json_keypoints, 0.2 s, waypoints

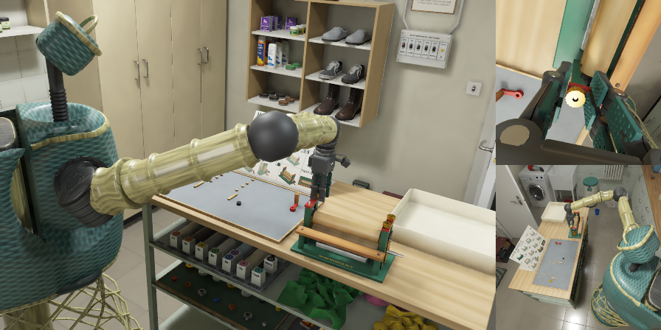R 808 -273 192, 0 0 -100, -86 -50 1, 27. Base. Camera -105 -1324 908, 46 78 -41, 87 -49 4
{"arm": {"points": [808.1, -272.5, 311.8, 827.8, -261.1, 191.6, 787.3, -284.7, 191.9]}, "base": [0.0, 0.0, 0.000]}

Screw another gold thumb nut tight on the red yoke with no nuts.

{"arm": {"points": [795.3, -247.3, 313.3, 815.0, -236.2, 193.2, 774.8, -259.6, 193.5]}}
